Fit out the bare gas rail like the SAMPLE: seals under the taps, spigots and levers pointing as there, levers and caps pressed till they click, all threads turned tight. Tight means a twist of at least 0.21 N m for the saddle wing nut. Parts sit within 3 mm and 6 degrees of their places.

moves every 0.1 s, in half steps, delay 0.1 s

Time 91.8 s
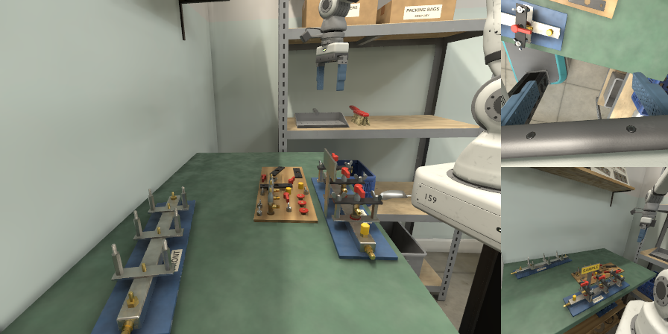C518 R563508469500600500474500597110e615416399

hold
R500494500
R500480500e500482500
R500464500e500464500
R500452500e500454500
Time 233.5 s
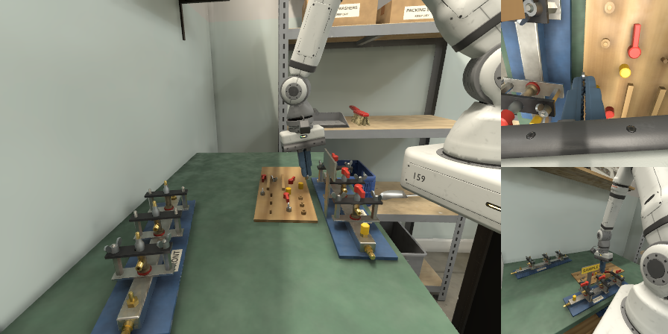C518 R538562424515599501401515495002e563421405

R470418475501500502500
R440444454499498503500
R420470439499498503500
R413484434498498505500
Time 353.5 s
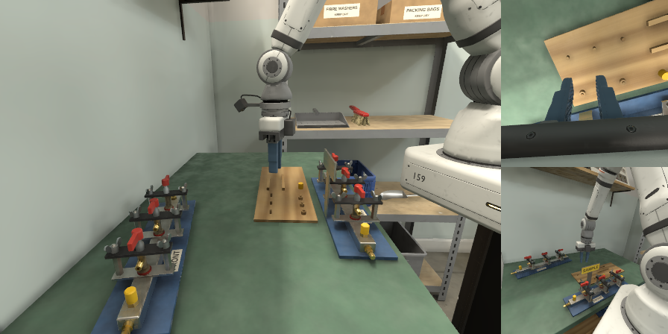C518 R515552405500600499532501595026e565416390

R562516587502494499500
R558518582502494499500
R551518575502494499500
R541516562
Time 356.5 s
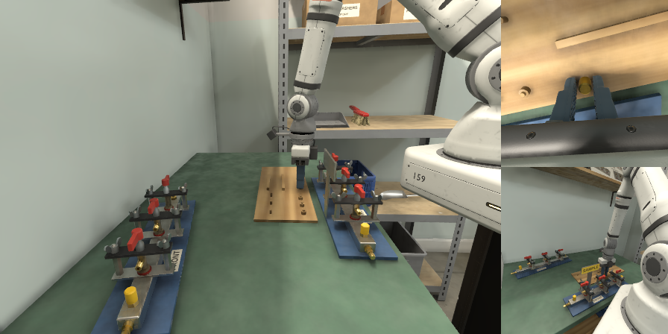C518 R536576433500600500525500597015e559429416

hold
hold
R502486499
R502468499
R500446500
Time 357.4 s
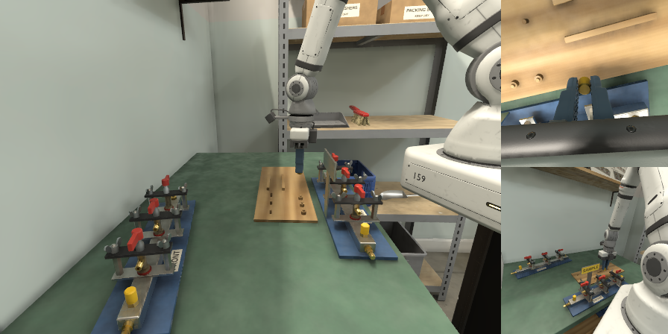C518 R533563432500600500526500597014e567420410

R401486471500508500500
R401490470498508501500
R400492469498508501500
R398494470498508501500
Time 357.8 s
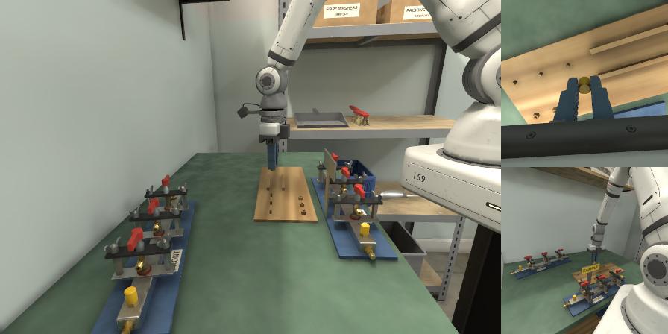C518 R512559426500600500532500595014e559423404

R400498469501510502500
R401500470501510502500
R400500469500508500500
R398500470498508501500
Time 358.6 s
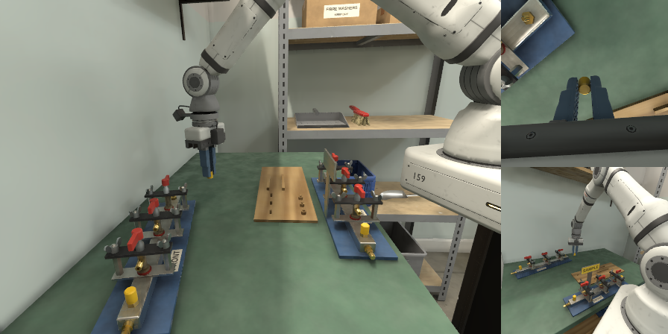C518 R469558413500600500544500590014e539441396

R424510478499508503500
R442510482499506503500
R455510486
R470510492500502500500
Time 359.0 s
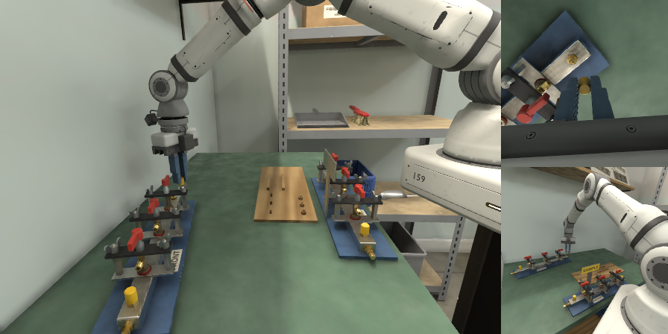C518 R452560408500600500549500587014e531453393

R482508496
R492506498501502502500
hold
hold
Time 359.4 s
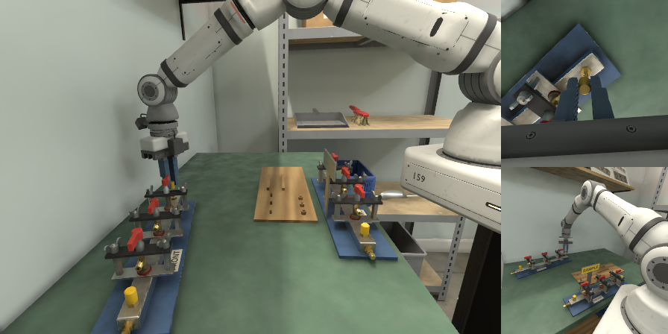C518 R448562407500600500550500587014e528458392

hold
hold
R501502502
R499504503
R500508504
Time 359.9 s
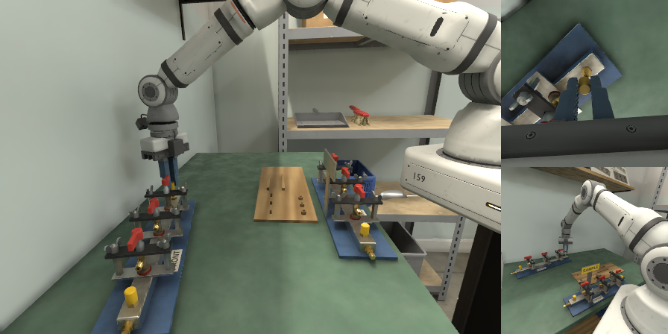C518 R448563407500600500550500587014e528458392

R500508504
R499508503
R498508501
R500510500
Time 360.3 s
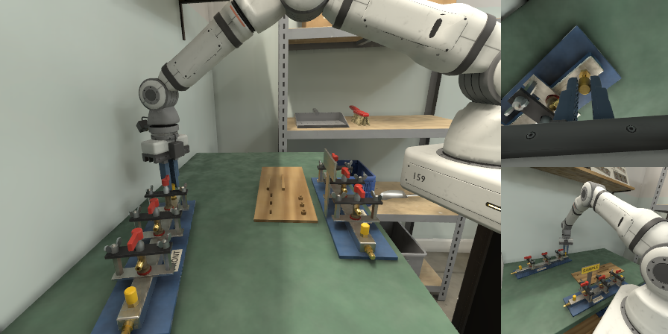C518 R448564408500600500550500587014e528460393

R500510500
R500510500
R500510500
R500512500
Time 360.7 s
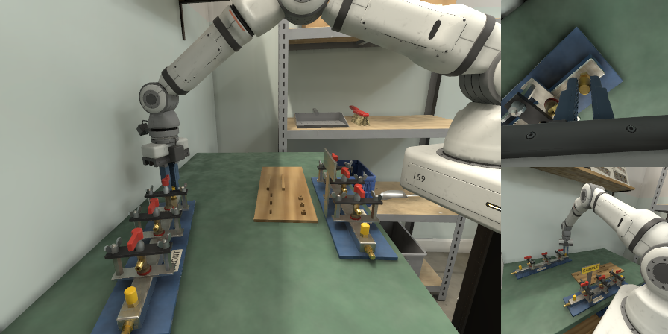C518 R447567408500600500550500587014e527461393

R500512500
R500512500
R500514500
R500518500
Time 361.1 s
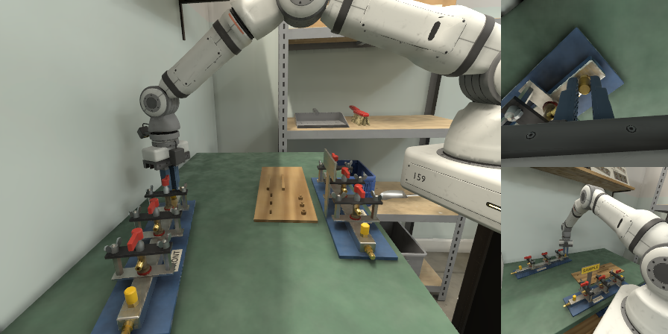C518 R448568408500600500550500587014e527462393

R500520500
R500526500
R498502501
hold
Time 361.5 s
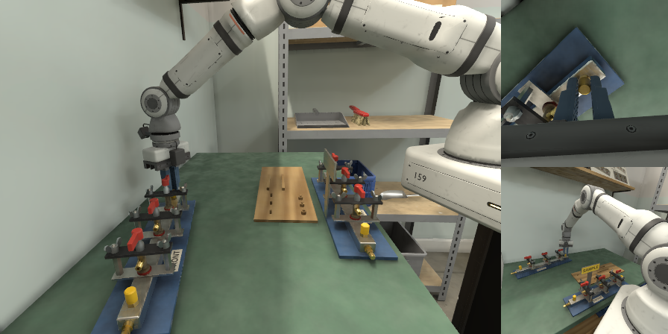C518 R448569408499600500550500587014e526462393

hold
hold
hold
R498496501
R498492501
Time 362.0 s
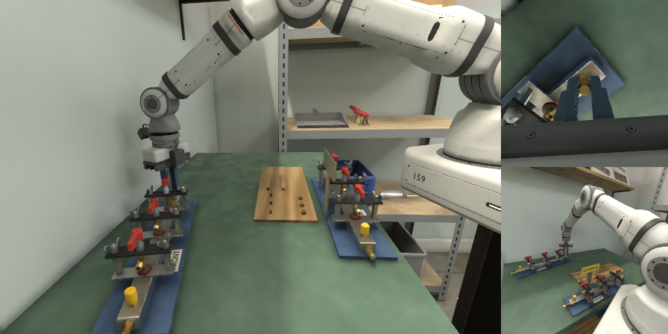C518 R448569408500600500550500587014e527462393

hold
hold
R500498500
hold
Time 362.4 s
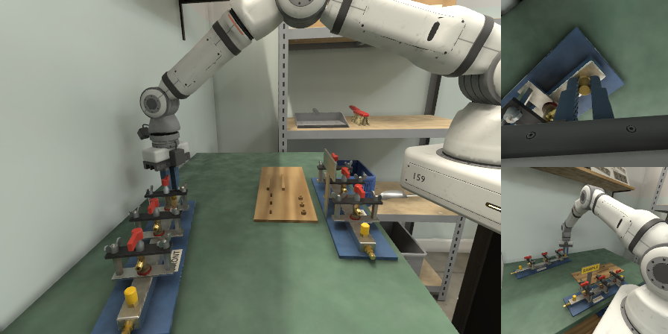C518 R448569408500600500550500587014e527462393

hold
hold
R500498500500500500510
hold
hold
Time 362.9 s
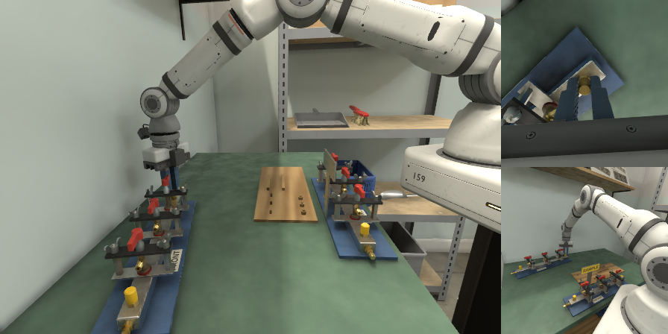C518 R448569408500600500550500587015e527462393

hold
R500494500
R500478500
R500458500
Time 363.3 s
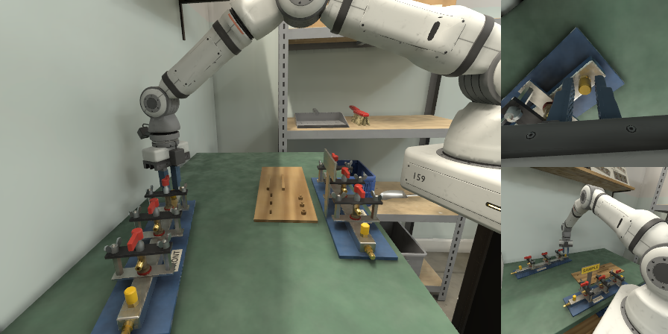C518 R447568408500600500550500587024e527462393

R500442500
R503430496500496500540
R506422485500486500540
R510422469500474500540
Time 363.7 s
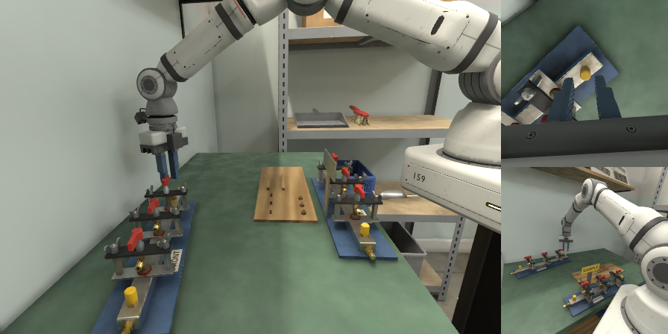C518 R447557407499600500549500587024e530455392

R517428449500458500540
R523436434502448499540
R525440429501446497540
R523444430499448498540
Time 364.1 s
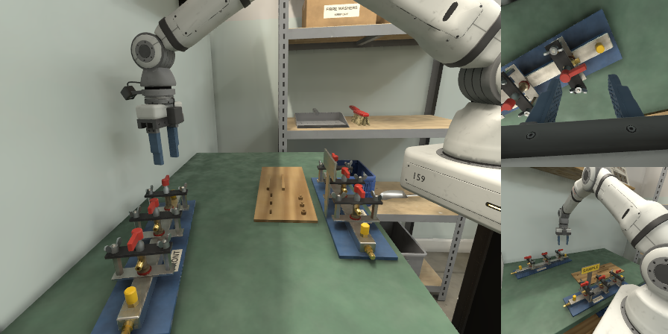C518 R451541398499600500523500597058e536444386

R520452438500454500540
R517460449500462500534
R513470458499470498500
R510480469499476498500
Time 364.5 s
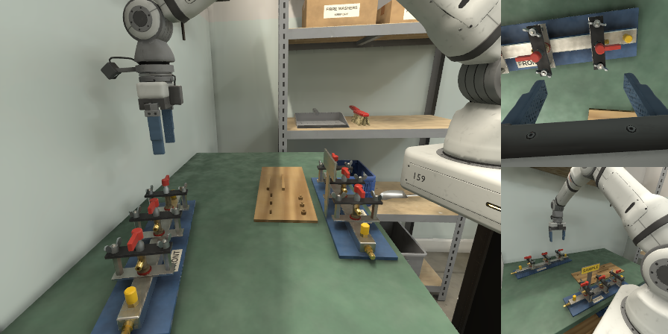C518 R455531384499600500489499599094e541436380

R508488477500484500500
R506494485500490500500
R503498494
hold
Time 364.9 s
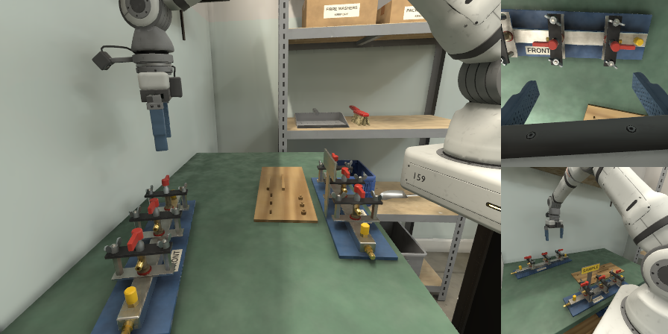C518 R457528379500600500475500597110e543433377

hold
hold
R500500500
hold
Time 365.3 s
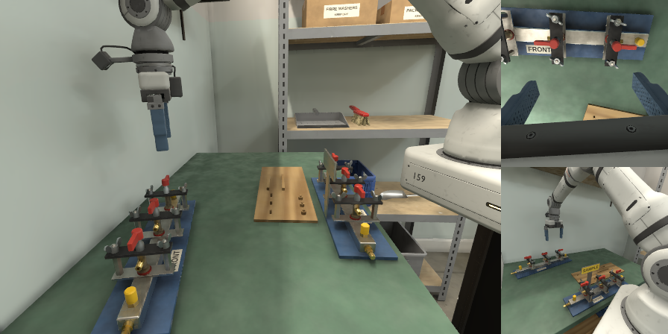C518 R457528379500600500475500597110e543433377

hold
hold
hold
hold
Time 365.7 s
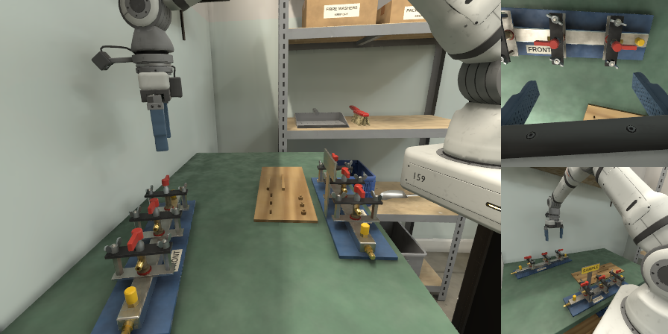C518 R457528379500600500475500597110e543433377

done
